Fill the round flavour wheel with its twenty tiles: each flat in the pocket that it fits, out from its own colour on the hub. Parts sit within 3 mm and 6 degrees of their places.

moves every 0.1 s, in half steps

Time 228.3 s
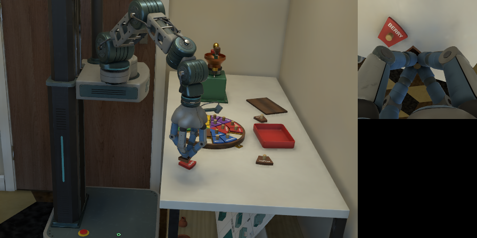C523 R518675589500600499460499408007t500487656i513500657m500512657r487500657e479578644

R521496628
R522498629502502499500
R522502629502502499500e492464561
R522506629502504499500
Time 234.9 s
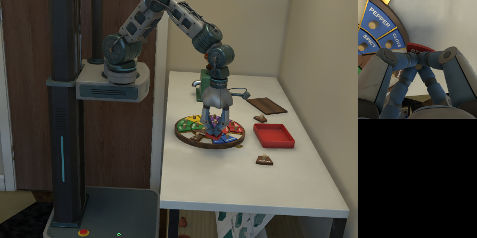C523 R542674632500600499422500437006t500489657i513500657m500514657r487500656e491569664

R582504600503498501500
R579508599503496501500e552510538
R569516587e548516533
R556522571499498498500
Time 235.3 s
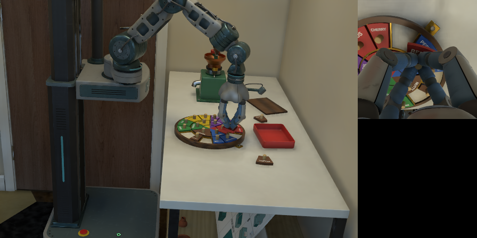C523 R558676651499600500423500436006t500489657i513500657m500514657r487500656e502571672

R538528547
R520528525
R507524510
R503516503
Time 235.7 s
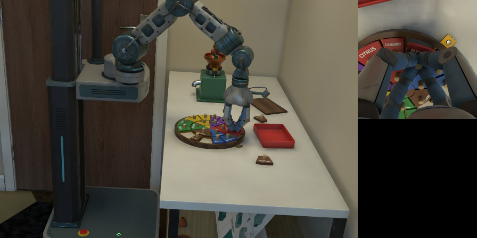C523 R564682658500600500424500436006t500489657i513500657m500514657r487500656e508573674

R501508502
R500502500
hold
hold
R502504499
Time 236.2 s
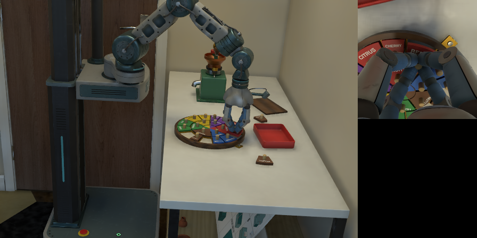C523 R564682658500600500424500436006t500489657i513500657m500514657r487500656e508574674

R502510499501502502500
R503514501501504502500
R500514500
R500512500
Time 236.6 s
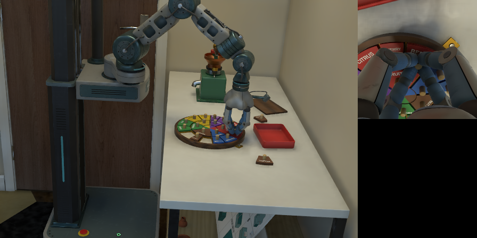C523 R564685659499600500422500437006t500489657i513500657m500514657r487500656e510575674

R500508500
R500504500
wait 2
Rt500506497i491500495m500491495r508500496
R500500500t500501500i501500500m500501500r501500500
Rt500498500i502500500m500502500r498500500
Rt500496500i504500500m500504500r496500500
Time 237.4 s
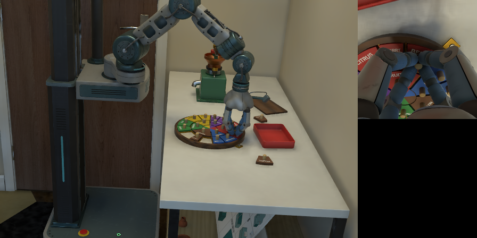C523 R564685659499600500422500437010t500487657i515500657m500517657r485500657e510575674

R500500500t500491500i507500500m500506500r493500500
R500494500t500490500m500507500r493500500
R501480502t500492500m500505500r496500500
R504464507500496500500t500498500i501500500m500500501
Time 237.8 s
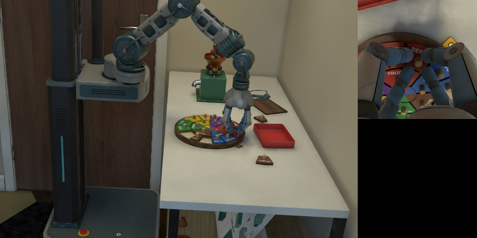C523 R564683659499600500423500437027t500477657i521500657m500523657r479500657e510575674

R517450526499490498500t500501500m500498500
R531444547501484497500
R549452577501474497500
R563470595501466496500
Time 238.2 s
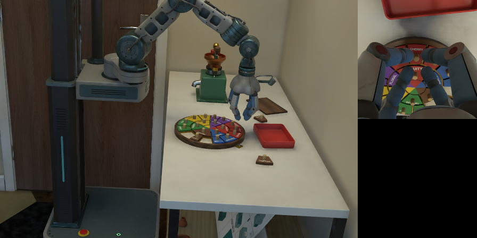C523 R572673670502600501433502426023t500479657i521500657m500521658r479500657e509571679

R571486608499460496500e539512551
R572498610499460496500e545520551
R572508610501460496500e550524552
R569516608500460494500e552528553
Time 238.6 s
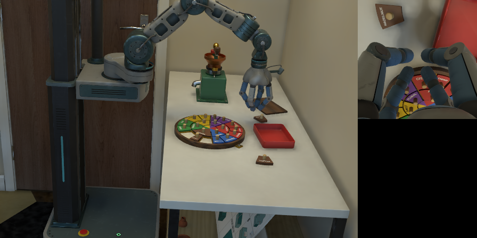C523 R587673693504600501457503410023t500479657i521500657m500521658r479500657e519574690

R561528594498464494500
R549538577499472496500
R533542546501484496500
R518538524501492497500
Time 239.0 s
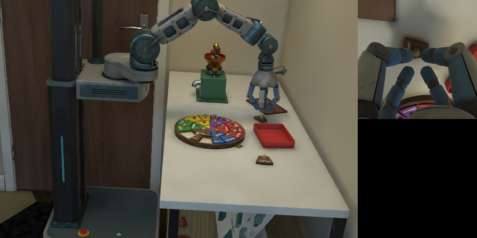C523 R597680707506600501473503404023t500479657i521500657m500521658r479500657e528581699

R504526507
R501518502499498498500
R500510500
hold
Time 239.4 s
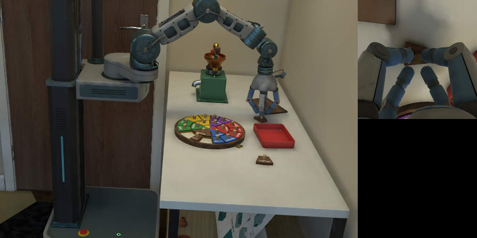C523 R597684707507600501474503403023t500479657i521500657m500521658r479500657e530583700

hold
hold
R499512498t500504500i495500500m500495500r504500500
R501524497
R501526497t500505500i495500500m500495500
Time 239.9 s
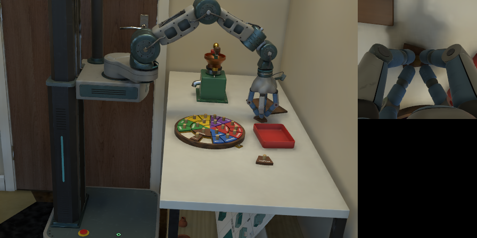C523 R597686707507600501474503403017t500482657i518500657m500518658r482500657e531584700

R500518500t500505500i495500500m500495500r504500500
Rt500505500i495500500m500495500r504500500
R500502500t500505500i495500500m500495500r504500500
Rt500499500i500500499m500500499r504500501
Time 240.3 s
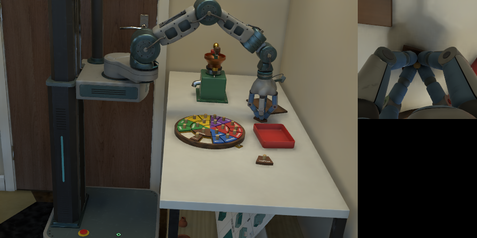C523 R597688707507600501474503403009t500486658i514500658m500514658r485500658e532585700

R500500500t500503498i495500497m500494497r504500498
R497490499500498500500t500508495i488500493m500488493r510500494
R494474495500494500500t500512494i483500491m500483491r514500491
R481456481500478500500t500509496i487500494m500487494r511500494
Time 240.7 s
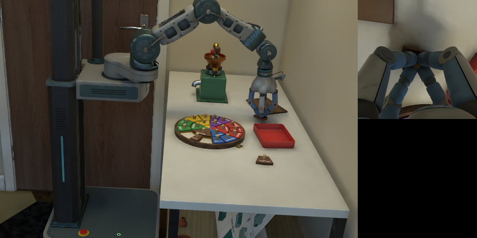C523 R596685706507600501478503403007t500487657i513500657m500513657r487500657e530584700

R465446463500458500500t500508496m500487493
R449450445501438502500i487500493r511500494
R440464435501426502500t500510495i485500492m500485492r513500493
R436478430501420502500t500511494i483500490m500483490r515500491e444480448
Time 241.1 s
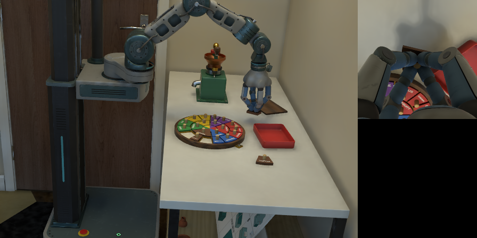C523 R586676695506600504523503403007t500487657i513500657m500513657r487500657e520576692

R434486430500418500500m500482490r516500491e445488450
R434490429500418500500
R434492430501418502500i483500490
R434496430501418502500
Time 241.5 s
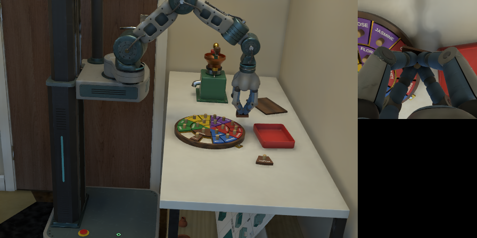C523 R572674680502600507573503432006t500487657i513500657m500513657r487500657e509573682

R434498430501418502500
R434498429500418500500
R436500428500418500500
R436502430500418500500
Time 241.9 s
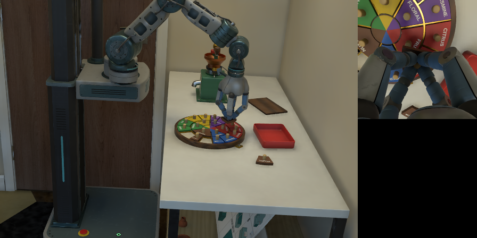C523 R558674666499600507599503484006t500487657i513500657m500513657r487500657e500571675

R434504430499416503500
R434506430498416501500e461504475
R435510432500420500500e463504474
R441516439500428500500e468508477
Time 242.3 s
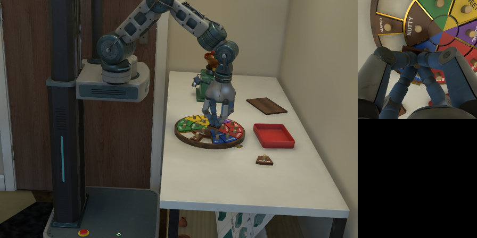C523 R545675653495600505594502535006t500487657i513500657m500513657r487500657e491571670

R453522450498438501500
R468526466498456501500
R479526479500474500500
R490522488500488500500
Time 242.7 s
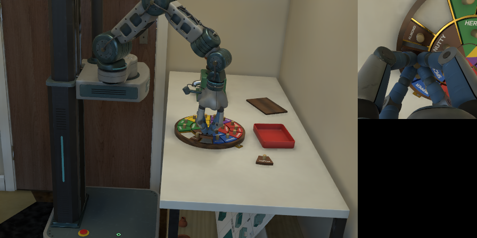C523 R537681645494600504577502564006t500487657i513500657m500513657r487500657e488573666

R496516495
R500508500498498501500
hold
hold
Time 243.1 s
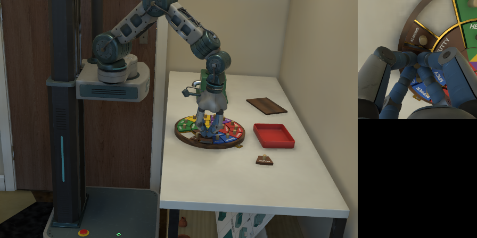C523 R537682644494600503576503565006t500487657i513500657m500513657r487500657e489573666

hold
R500504500501506497500
R500510500503510497500
R500514500503508497500
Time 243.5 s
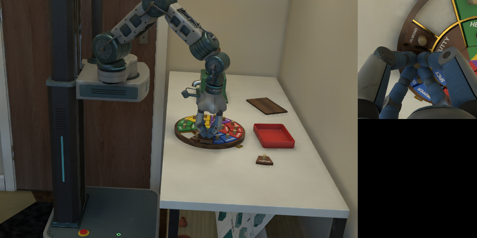C523 R537683644495600504578502563006t500487657i513500657m500513657r487500657e489574665

R501514502
R500512500
R500510500
hold
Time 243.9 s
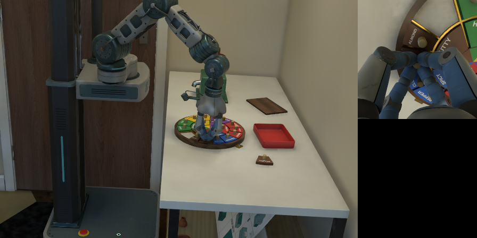C523 R537685644496600505579500562006t500487657i513500657m500513657r487500657e490575665

hold
R500502500t500508496i487500493m501487493r512500493
R500500500t500503499i495500498m500495498r504500498
Rt500499500i501500500m500501500r499500500
Rt500497500i503500500m500503500r497500500
R500498500t500495500i505500500m500505500r495500500
R500494500t500493500i507500500m500507500r493500500
R502480499t500495500m500506500r495500500
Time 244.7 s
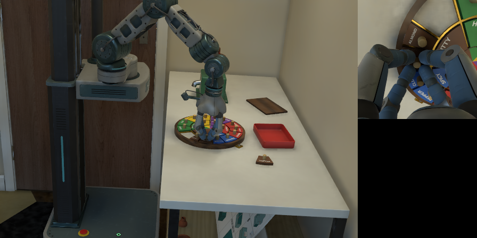C523 R537685644496600505579501562017t500481657i518500657m500518658r482500657e489574665

R507464496t500498500i503500500
R529448485499500498500m500501500
R552442471r500500501
R581454456497502499500
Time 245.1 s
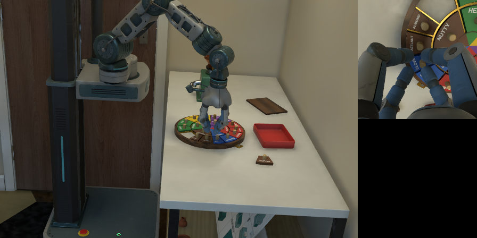C523 R543675641497600504579500562023t500479657i521500658m500521658r479500657e490572665

R600472446497502499500
R609490441497500497500
R609502441497500497500
R607510441495500497500e590578478
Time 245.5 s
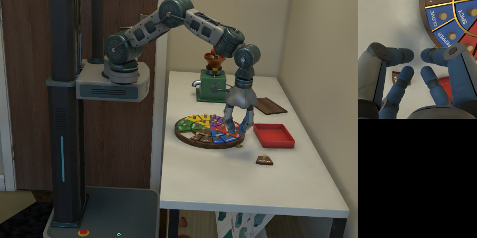C523 R564672629498600503579500561023t500479657i521500657m500521658r479500658e506582660

R604518444495500497500e589586483
R589528451e580588488
R572538461497502497500e567582494
R547542475e544566499
